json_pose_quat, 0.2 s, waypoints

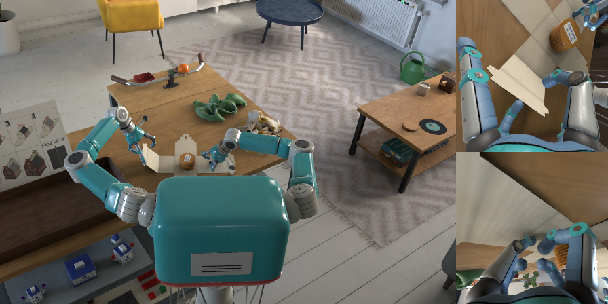R 551 -3 13, 31 37 -87, 5 91 41, 6, tips 0 0 123, 20 0 91, 0 19 91, -20 0 91. L 551 275 87, 0 -52 -85, 0 -85 52, 45, tips 0 29 111, 95 0 110, 0 -29 111, -94 0 111. Base. Camera -973 120 1348, 76 -10 -64, -8 -100 6
{"right": {"position": [0.551, -0.003, 0.013], "rotation": [0.150, 0.059, 0.966, 0.202], "gripper": 0.006, "thumb": [0.000, 0.000, 0.123], "index": [0.020, 0.000, 0.091], "middle": [0.000, 0.019, 0.091], "ring": [-0.020, 0.000, 0.091]}, "left": {"position": [0.551, 0.275, 0.087], "rotation": [0.272, 0.962, -0.001, -0.001], "gripper": 0.045, "thumb": [0.000, 0.029, 0.111], "index": [0.095, 0.000, 0.110], "middle": [0.000, -0.029, 0.111], "ring": [-0.094, 0.000, 0.111]}, "base": [0.000, 0.000, 0.000]}

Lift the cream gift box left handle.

{"right": {"position": [0.550, -0.004, 0.008], "rotation": [0.147, 0.060, 0.967, 0.198], "gripper": 0.020, "thumb": [0.000, -0.015, 0.129]}, "left": {"position": [0.551, 0.274, 0.087], "rotation": [0.265, 0.964, -0.002, 0.000], "index": [0.097, 0.000, 0.109], "middle": [0.000, -0.029, 0.112], "ring": [-0.097, 0.000, 0.107]}}
